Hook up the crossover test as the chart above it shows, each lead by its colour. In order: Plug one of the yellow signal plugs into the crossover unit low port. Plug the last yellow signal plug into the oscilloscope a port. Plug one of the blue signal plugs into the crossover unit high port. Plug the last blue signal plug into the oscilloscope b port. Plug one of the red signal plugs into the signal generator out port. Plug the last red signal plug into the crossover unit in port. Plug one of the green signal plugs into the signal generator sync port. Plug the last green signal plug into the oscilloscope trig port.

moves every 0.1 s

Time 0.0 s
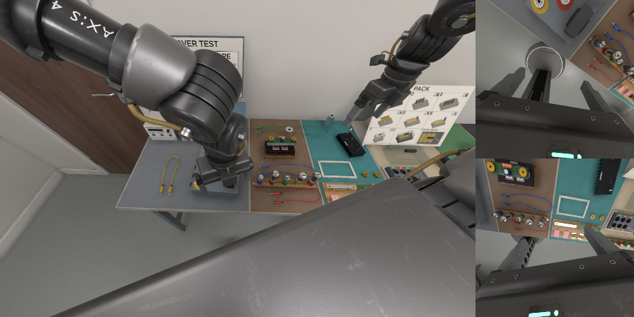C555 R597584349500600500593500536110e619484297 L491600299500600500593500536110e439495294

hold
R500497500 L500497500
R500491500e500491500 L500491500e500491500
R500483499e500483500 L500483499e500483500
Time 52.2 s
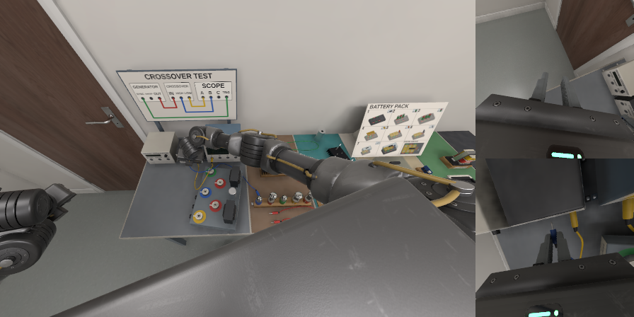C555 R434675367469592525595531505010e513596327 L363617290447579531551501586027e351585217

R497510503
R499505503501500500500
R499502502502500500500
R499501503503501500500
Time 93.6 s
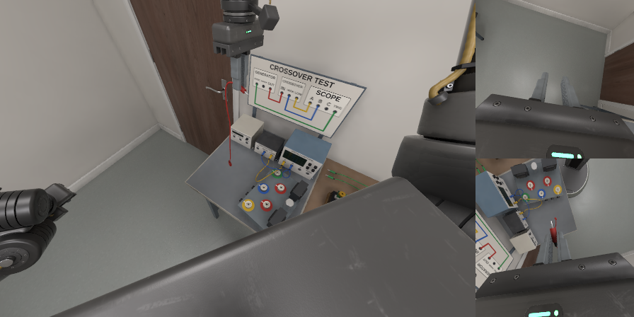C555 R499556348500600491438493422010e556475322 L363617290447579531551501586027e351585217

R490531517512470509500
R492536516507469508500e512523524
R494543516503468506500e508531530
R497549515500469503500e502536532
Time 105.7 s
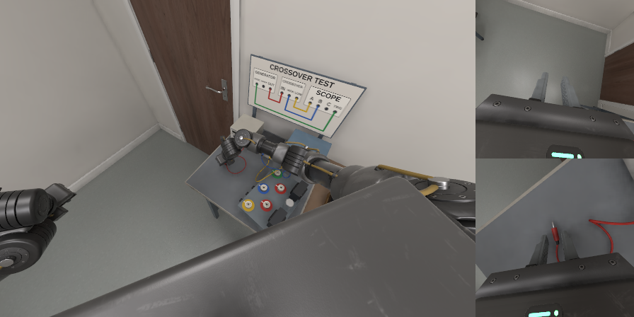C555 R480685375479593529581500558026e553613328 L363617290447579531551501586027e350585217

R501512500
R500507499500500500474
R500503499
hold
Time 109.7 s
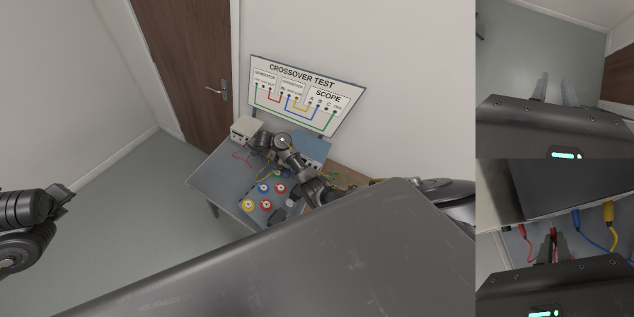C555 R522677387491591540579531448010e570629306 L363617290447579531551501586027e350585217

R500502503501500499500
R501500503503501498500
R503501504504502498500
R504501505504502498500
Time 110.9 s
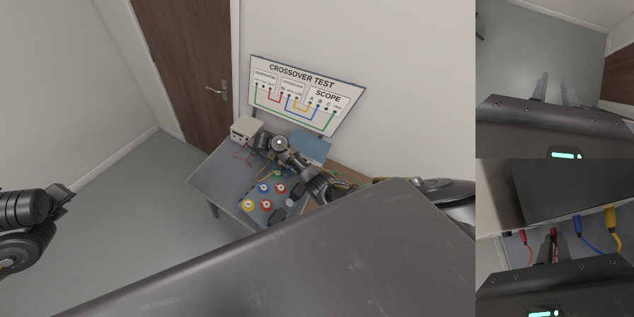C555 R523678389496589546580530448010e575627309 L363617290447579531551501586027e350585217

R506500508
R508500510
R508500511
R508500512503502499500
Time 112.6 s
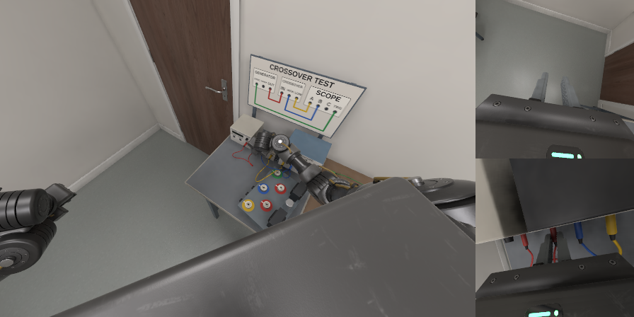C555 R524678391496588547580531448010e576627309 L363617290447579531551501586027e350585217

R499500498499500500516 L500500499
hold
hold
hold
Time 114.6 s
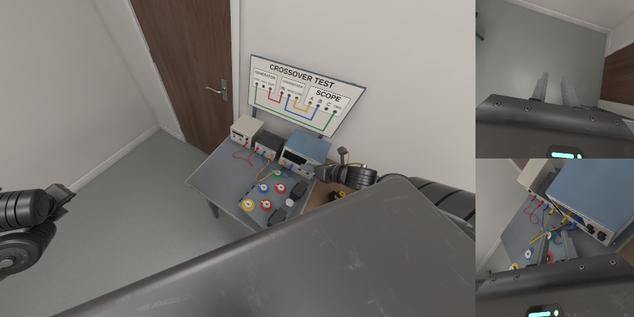C555 R572646346451562561587533536026e630607244 L363617290447579531551501586027e350585217

R558510484499479493500
R556518497496479489500 L500500501
R553524507493479485500
R549528514492479482500
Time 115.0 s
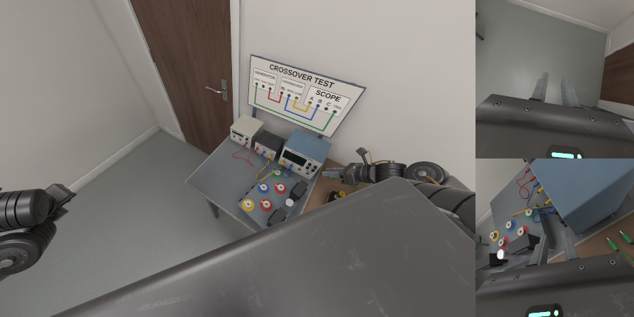C554 R598653341443572541574523563026e643590253 L363617290447579531551501586027e350585218

R546531518493479480500
R543534519495479479500
R540535519497480479500
R534535517499483481500
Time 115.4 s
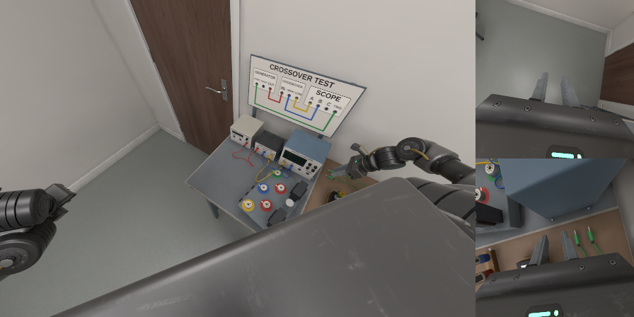C555 R616667349457588520556509582026e647578279 L363617290447579531551501586027e350585217

R527533514500487485500
R516529509501492490500
R508523504501495494500
R502514500
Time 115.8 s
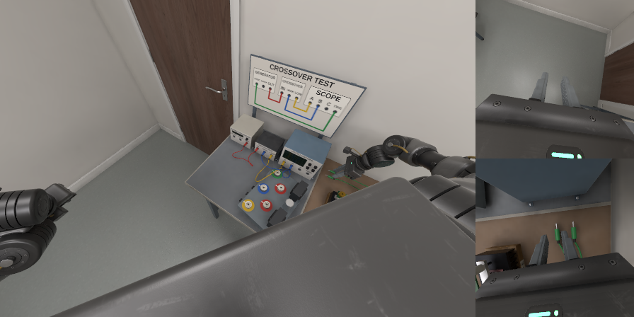C555 R624678353469594515545500589026e642581290 L363617290447579531551501586027e350585217

hold
hold
hold
R501509500
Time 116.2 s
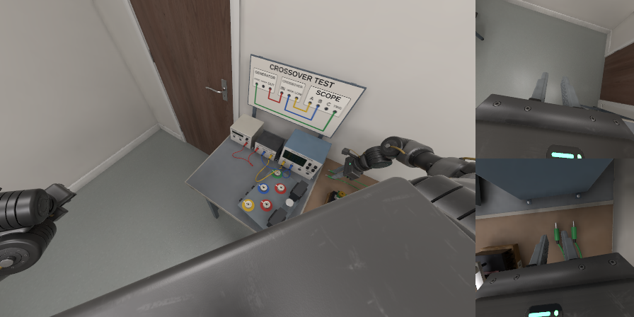C555 R624680353470594515544500590026e642582290 L363617290447579531551501586027e350585217

R503517500500499500500
R503520499
R502517500500499500500
R501512500
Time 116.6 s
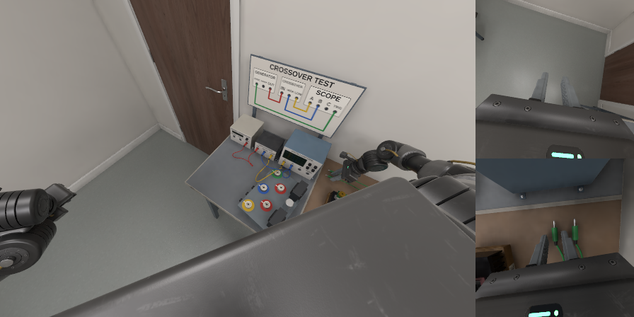C555 R625687353469594515543500590026e639587292 L363617290447579531551501586027e350585217

R500507500500500500474
hold
R500503499
hold
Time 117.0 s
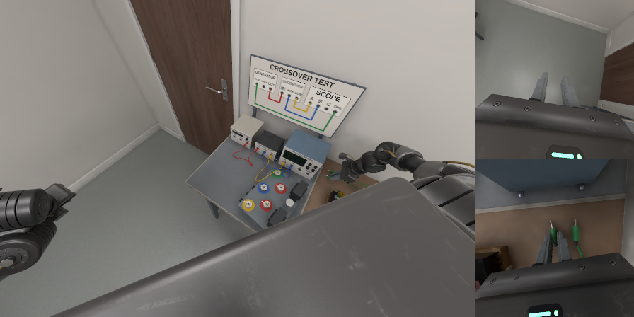C554 R626688354469594515543500590011e638589293 L363617290447579531551501586027e351585218

hold
hold
hold
R501489502
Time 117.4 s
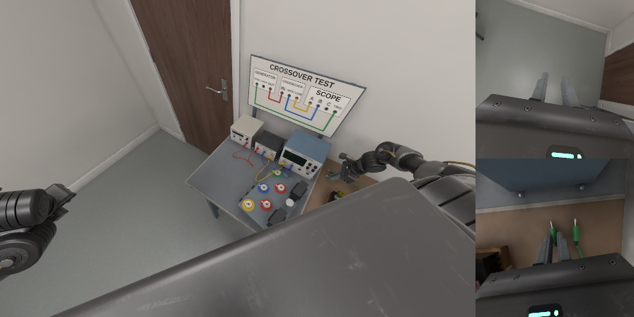C555 R625688353469594515543500590010e638589293 L363617290447579531551501586027e351585217

R503474506502502500500
R508457518506506500500
R512448527510509500500
R514442532511510500500e514471489
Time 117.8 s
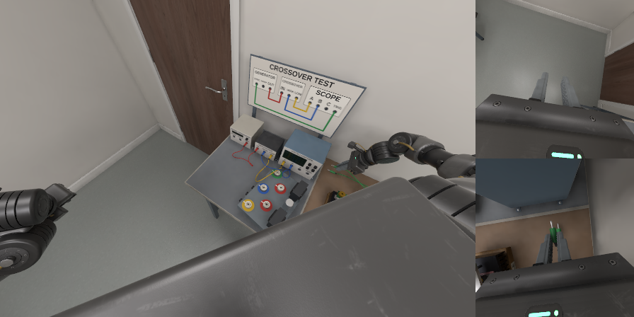C555 R629670362471592527551491585010e644578289 L363617290447579531551501586027e350585217

R514440532511510501500
R510438525508508502500
R503436517507506504500
R492435509509507508500
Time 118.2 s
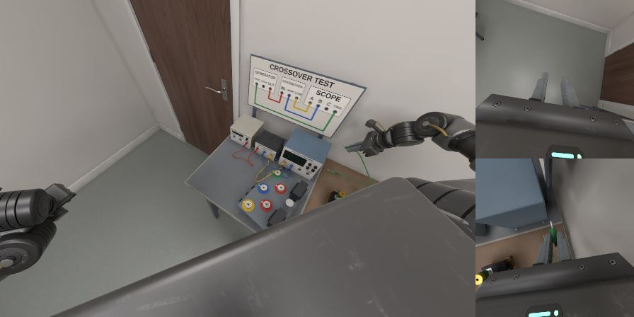C555 R631644371471587541561484578010e648569284 L363617290447579530551501586027e350585217

R483438505512508512500
R472446504516511515500
R462455506520513517500
R453466510521513518500
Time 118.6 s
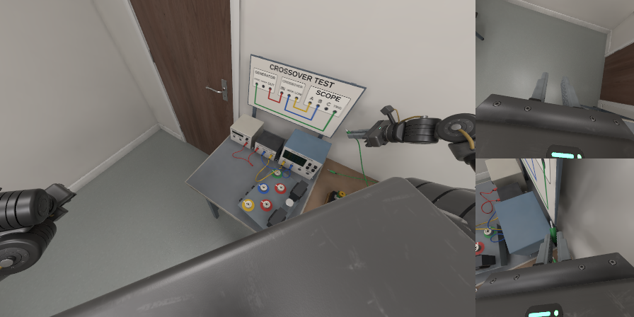C555 R621624373464571561574482565010e647581270 L363617290447579531551501586027e350585217

R446472514520512517500
R440479519516509515500
R436483522512505513500
R435489524507500510500
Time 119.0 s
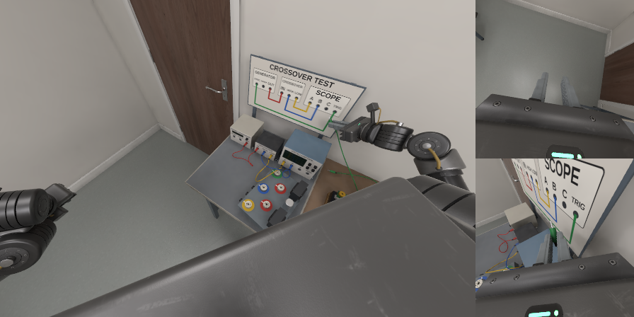C555 R598615380461547579585486550010e638599267 L363617290447579531551501586027e350585217

R434493525504497507500
R434497525501495505500
R433500524498495504500
R432503522496494503500
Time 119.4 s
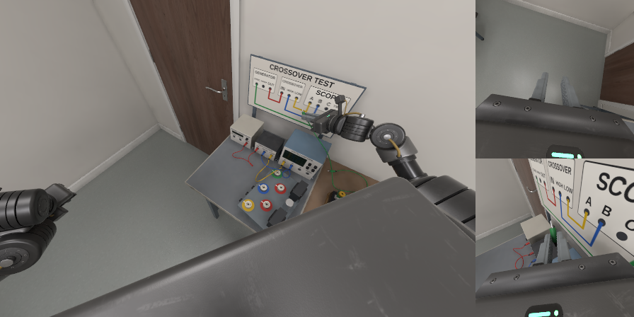C555 R567613390453542578583493555010e630605283 L363617290447579530551501586027e350585217

R433505520495494502500
R433507517494495502500
R432509515493497502500
R431512513492499502500e449517542
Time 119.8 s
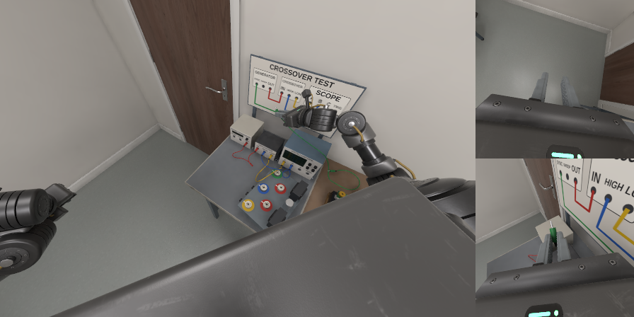C555 R540616397448547571581500559010e617609303 L363617290447579530551501586027e350585217

R432513511491501502500e444517538
R433516509490504502500
R435518507488508502500
R438522504485513503500
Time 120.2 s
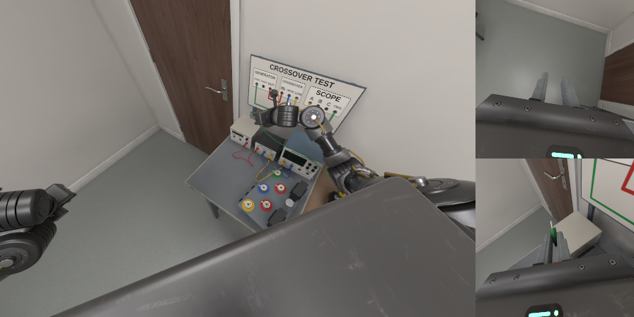C555 R512623401452556567585512551010e592616317 L363617290447579530551501586027e350585217

R445524501483519504500
R455526498481524505500
R464527496480528507500
R475528496480529508500
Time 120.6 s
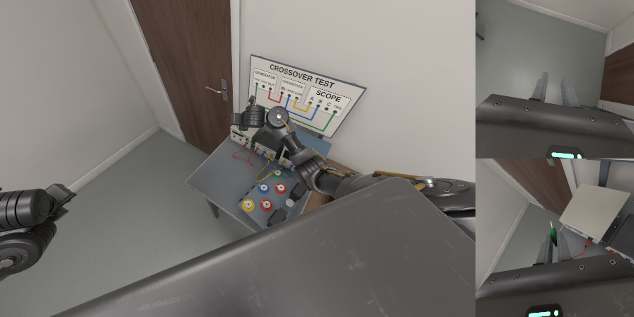C555 R496633400467570564594527519010e565620321 L363617290447579530551501586027e351585217

R482531496481530509500
R489534498483531511500
R495538500485530512500
R501540505488525511500
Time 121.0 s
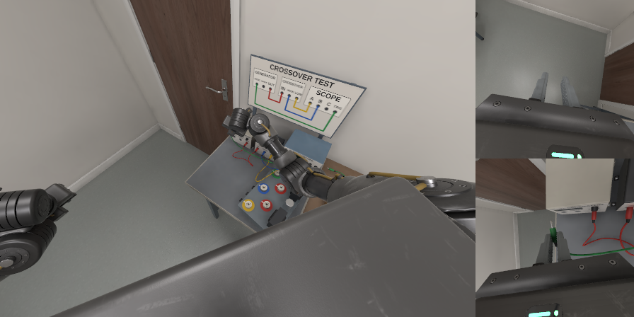C555 R490647399482582555587539470010e552621319 L363617290447579531551501586027e351585217

R505539508492519509500
R508532510496511506500
R508523509498505503500e508497504
R505512506
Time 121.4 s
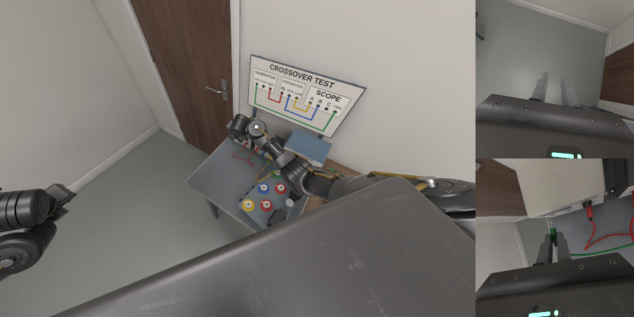C555 R493662403485585551575543450010e553621319 L363617290447579531551501586027e350585217

hold
hold
hold
hold
hold
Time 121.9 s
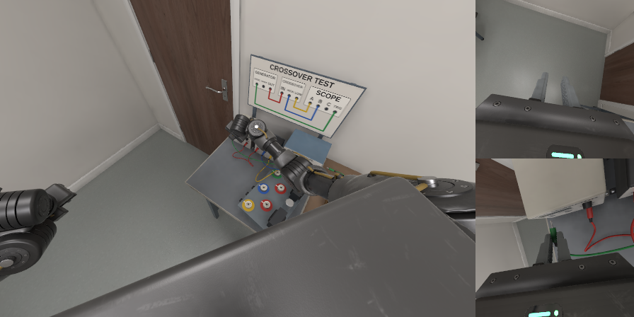C555 R493662404485585551575543451010e553620320 L363617290447579531551501586027e351585217

hold
hold
hold
R497507502499500501500
R493515504498500502500
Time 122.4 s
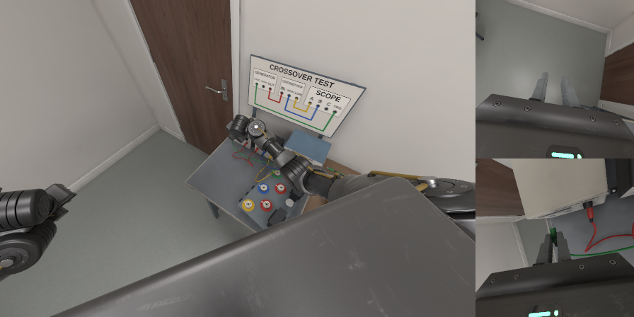C555 R492664404484585550575544450010e553620320 L363617290447579531551501586027e350585217

R491522507496499503500
R491525510495498503500
R492525511
R493522510499499501500
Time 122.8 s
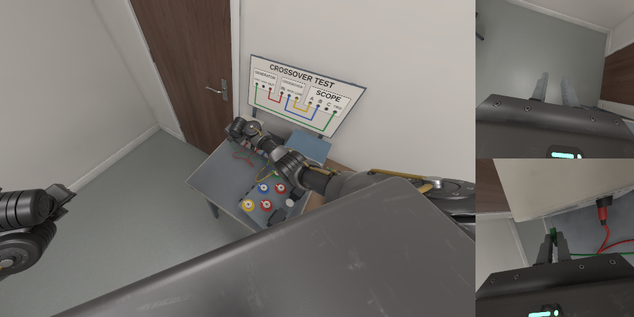C555 R489674408481587545575543449010e547617323 L363617290447579531551501586027e351585217

R495515507
R498509505
R500505503501501500500
R501503502501501499500
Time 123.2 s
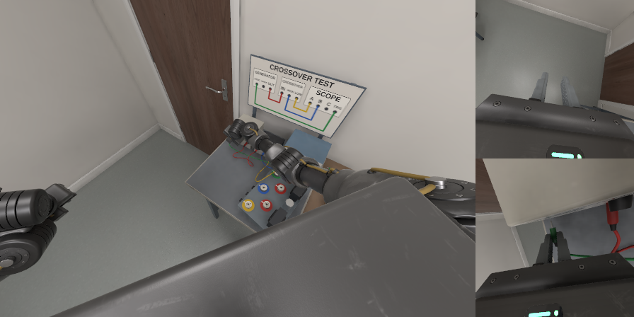C555 R488678410480587546574544449010e544614325 L363617290447579531551501586027e350585217

R502501503502501498500
R502500504503502498500
R503501505504502498500
R503501505504502498500
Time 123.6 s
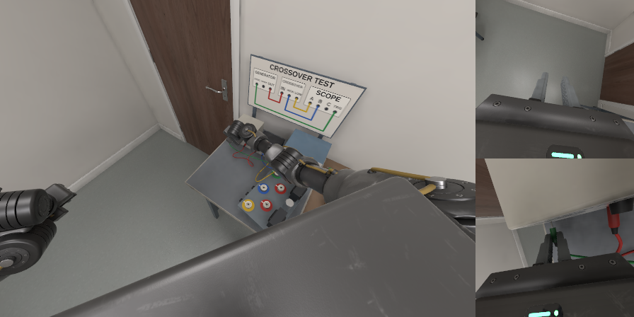C555 R488678412484585550575544450010e544614325 L363617290447579531551501586027e351585217

R503500504
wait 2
R502500502
R502500503
R504500505
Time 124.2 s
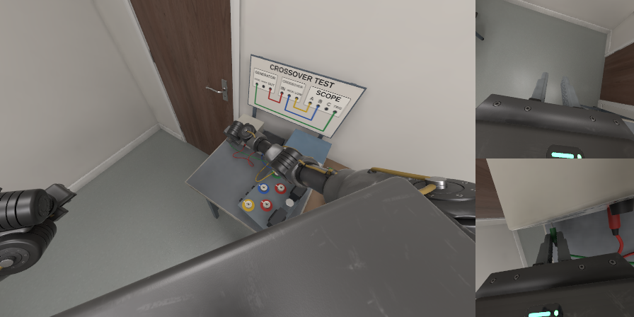C555 R489678413485584551575544450010e544614326 L363617290447579531551501586027e351585217

R506500508
R509500512
R509500513
R509501513502502499500
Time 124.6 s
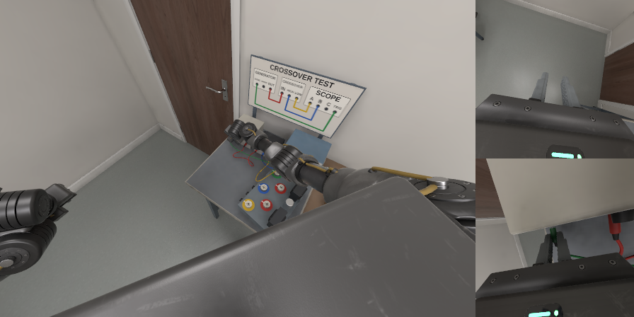C554 R490678414484585550575544450010e544613328 L363617290447579531551501586027e351585218

R509501514505503497500
hold
R507501510503502499500
hold
